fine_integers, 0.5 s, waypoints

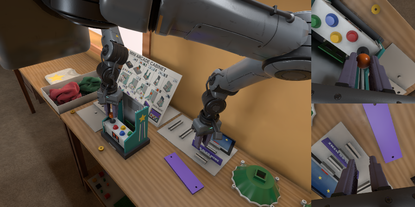R 403 -308 141, 0 0 -100, -90 44 0, 25. L 233 64 152, 0 0 -100, -49 87 0, 25. Base. Camera -122 -534 728, 58 55 -60, 71 -70 6
40347,-30790,14133,-16677,26605,6,2524,23345,6426,15212,-7915,30387,12,2543,0,0,0

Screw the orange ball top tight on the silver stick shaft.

40345,-30791,14135,-16675,26607,6,2524,23352,6364,15228,-21087,23262,-87,4043,-4,4,0
